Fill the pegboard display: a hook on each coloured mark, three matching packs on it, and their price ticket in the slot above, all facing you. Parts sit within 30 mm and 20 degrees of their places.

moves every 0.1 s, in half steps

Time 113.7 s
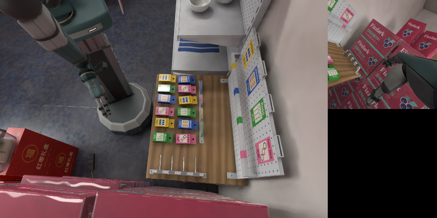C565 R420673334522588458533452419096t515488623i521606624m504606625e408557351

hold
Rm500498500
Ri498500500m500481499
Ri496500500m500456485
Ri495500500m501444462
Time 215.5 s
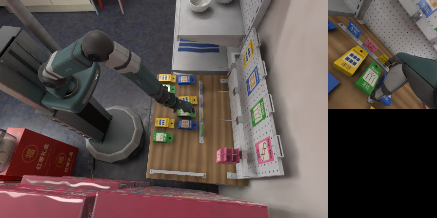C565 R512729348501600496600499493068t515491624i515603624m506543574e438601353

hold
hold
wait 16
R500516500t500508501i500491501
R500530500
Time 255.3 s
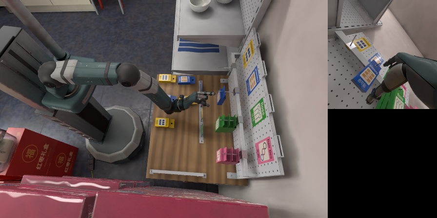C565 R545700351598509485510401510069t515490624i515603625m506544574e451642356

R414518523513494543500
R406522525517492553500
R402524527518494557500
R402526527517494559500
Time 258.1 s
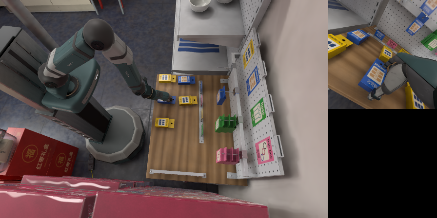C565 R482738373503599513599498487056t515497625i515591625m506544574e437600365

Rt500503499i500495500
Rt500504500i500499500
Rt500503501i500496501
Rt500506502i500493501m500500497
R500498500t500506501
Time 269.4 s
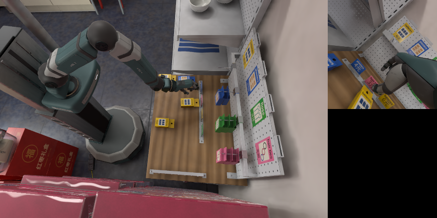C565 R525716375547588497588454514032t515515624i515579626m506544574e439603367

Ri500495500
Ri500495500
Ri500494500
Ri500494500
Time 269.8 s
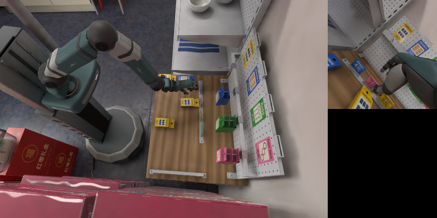C565 R525716375547588497588454514030t515514624i515573626m506544574e439603367

Ri500494500
Ri500494500
Ri500494500
Ri500494500
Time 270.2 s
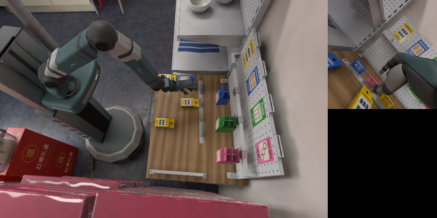C565 R525716375547588497588454514027t515513624i516567626m507544574e439603367

Ri500494500
Ri500494500
Ri501494500
Ri501493500
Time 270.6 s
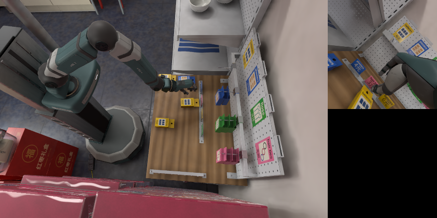C565 R525716375547588497588454514023t515513624i516559626m507544574e439603367

Ri501493500
Ri501493499
Rt500507500i500495498m500500499
Rt500512499i501493497m500500497
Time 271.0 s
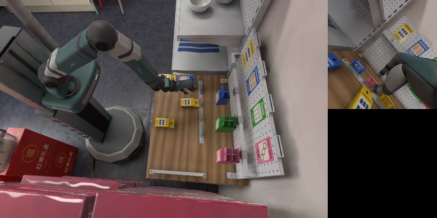C565 R525716375547588497588454514018t515514624i517551625m507544574e439603367

Rt500508500i499500500m499500500
Rt500506500i500501501m500500501
Rt500504500
Rt500505500
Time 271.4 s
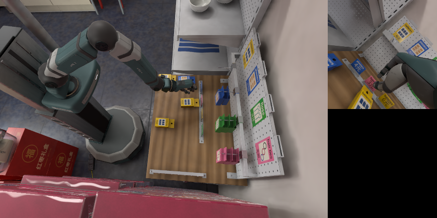C565 R525716375547588497588454514008t516524624i517551625m506544574e439603367

Rt500506500
Rt500506500
Rt500506500
Rt500505500
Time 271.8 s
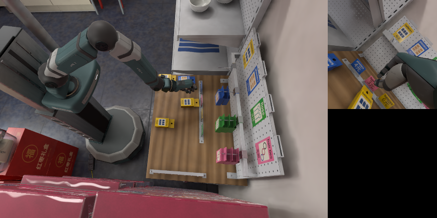C565 R525716375547588497588454514001t516531624i517550625m507544574e439603367

Rt500505500
Rt499502500i499503500
Rt499489500i498517500
Rt500480501i498530501
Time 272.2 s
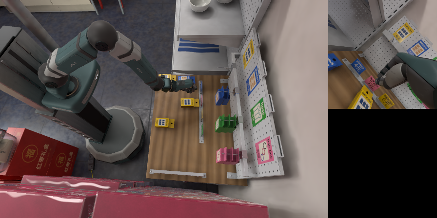C565 R525716375547588497588454514001t515533624i516554625m507544574e439603367

Rt500466500i499535501
Rt500466500i498535500
Rt500474499i500526498
hold
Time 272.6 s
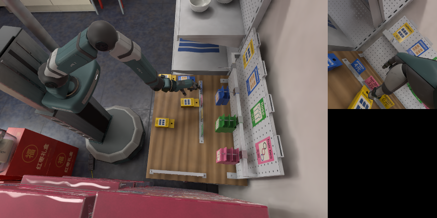C565 R525716375547588497588454514061t515495625i514598626m507544574e439603367

Rt500493498i501508498
hold
hold
hold
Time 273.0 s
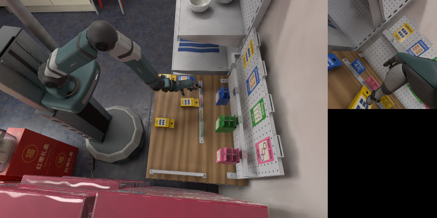C565 R525716375547588497588454514071t515488623i515604624m507544574e439603367

hold
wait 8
R495502489501504513500t500503501i500499500
R489508477505506526500
R484512466506512538500t500502501
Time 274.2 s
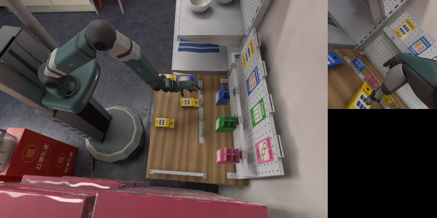C565 R524717373539592497591461512068t515490623i515601625m507544574e438601365

R481518460506514547500
R483532461506514547500i500504499
R487544468506512541500
R494548479505508528500
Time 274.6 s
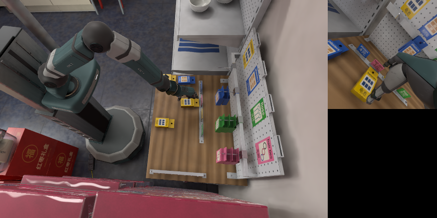C565 R519724366509600499600491502068t515490624i515601625m507544574e438600362

R499538487501504516500
R499522496500502506500
R499508499
hold
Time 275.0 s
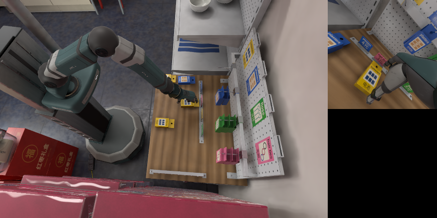C565 R518729364502600500600498500068t515490624i515603625m507544574e440604361

R500498500500500500500
R500502500t500506501i500495501
R500514500
R500528500t500506500i500495500
R500534500t500504500i500496500
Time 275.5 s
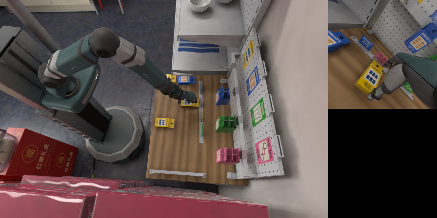C565 R519731364502600500600498500061t515496625i515598626m507544574e441606361

R499534501t500503500i500496500
R499524501t500504500i500495500
R500514500t500504500i500495500
R500506500t500504500i500496500
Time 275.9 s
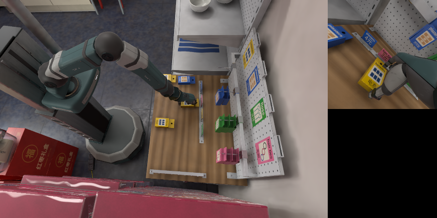C565 R518737364502600500600498500053t515500625i515593625m507544574e443610361

R500504500t500502500i500498500
Rt500506501i500494501m500500497
hold
Rt500508501i500492501m500500497
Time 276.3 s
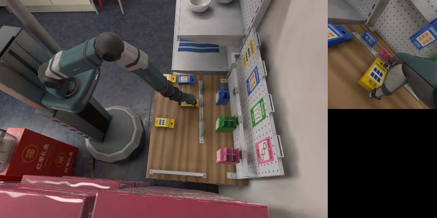C565 R519738364502600500600498500053t515500625i515592625m507544573e443610361

Rm500500497
Rm500500497
Rm500500497
R500498500
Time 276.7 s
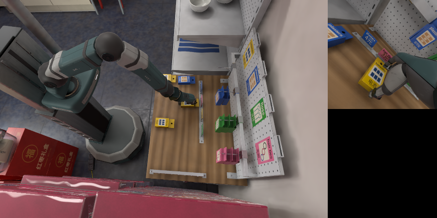C565 R518738365502600500600498500052t515501625i515591626m507544569e443610361

R500478500m500500497
R501456501500500497500
R507434510498496483500
R514430520497492467500m500501498
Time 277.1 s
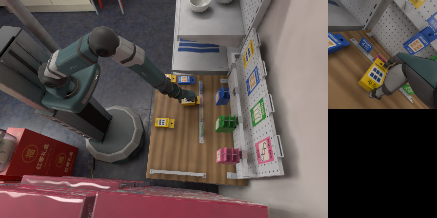C565 R520728366510600499600490502052t515501625i515591626m507544566e440605362

R522436529496490455500
R524448532496490446500
R527452535495490442500
R526456536495490439500
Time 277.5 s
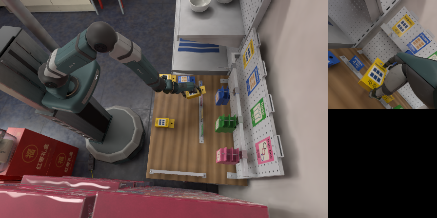C565 R526716372546589498589455510052t515501625i515591626m507545564e439602365

R526456536495490439500
R527458538495492439500
R530458538495492439500
R531460536498494439500
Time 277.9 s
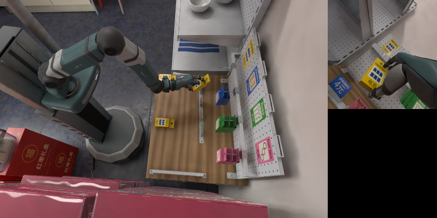C565 R533706379578562499561423516052t515501625i515591626m507545564e443611368

R533462535498494439500
R534464534498496439500
R540476525498498442500
R545488516499500449500
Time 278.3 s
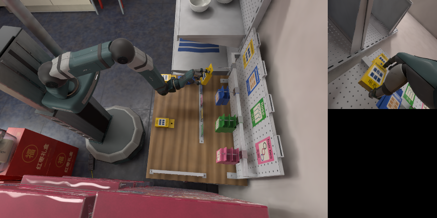C565 R540699385595530500530406519052t515501625i515591626m507545564e448627372

R538498508500502462500
R525498504501502475500
R513498502500500486500
hold
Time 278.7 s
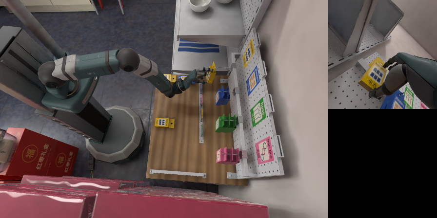C565 R547697386599510499510402518052t515501625i515591626m507545564e450640372

hold
hold
R507502499
R516502496
R520504495500502500500
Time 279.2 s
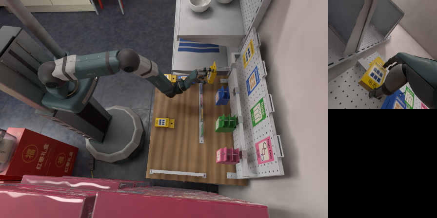C565 R548698386599510499510402518052t515501625i515591626m507545564e450642372

R520504498
R518506499
R520508498
R526506498
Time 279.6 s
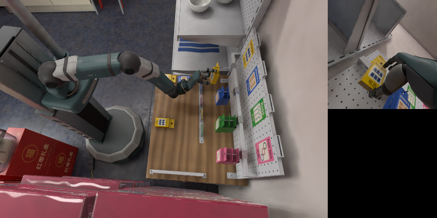C565 R552699385599510499510402518052t515501625i515591626m507545564e451646372

R531504498
R526504498
R516502499
hold
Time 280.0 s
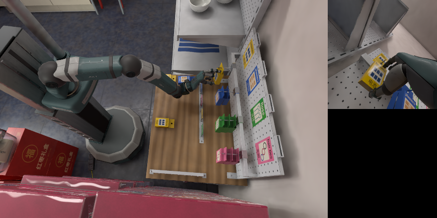C565 R557700385599510498510402518052t515501625i515591626m507545564e451650371

R501500499
hold
hold
hold
Rt500505500i501495500
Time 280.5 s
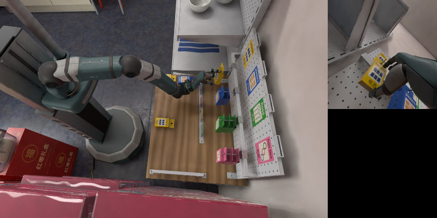C565 R558700385599510498510402518052t515501625i515591626m507545564e451650371

Rt500502500i500498500
Rt500499500i500501500
Rt500497500i500503500
Rt500495500i500505500
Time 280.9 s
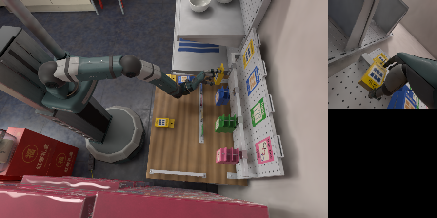C565 R557700385599510498510402518055t515499625i515593626m507545564e451650371

Rt500491499i500509499m500499504
Rt500493499i500508499m500499507
Rm500499507
Rm500500506
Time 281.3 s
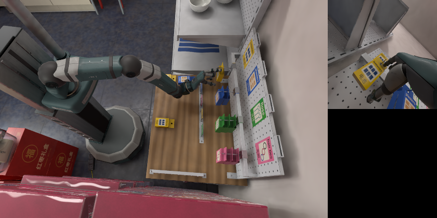C565 R557700385599510498510402518067t515491624i515602625m507544570e451650371

hold
hold
hold
hold
